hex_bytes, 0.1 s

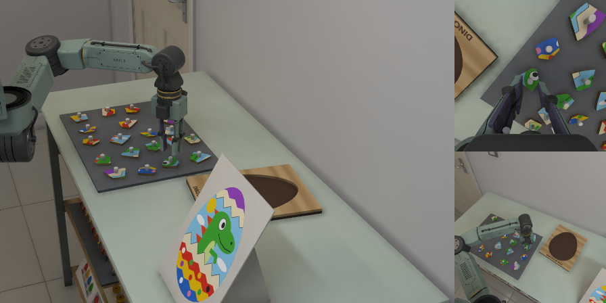R -139 877 1670, 0 100 0, -91 0 41, 28. Base. Camera 1766, 1 47 88, 100 -2 0

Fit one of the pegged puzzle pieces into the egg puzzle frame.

7FD80480C800800800C3B800800800
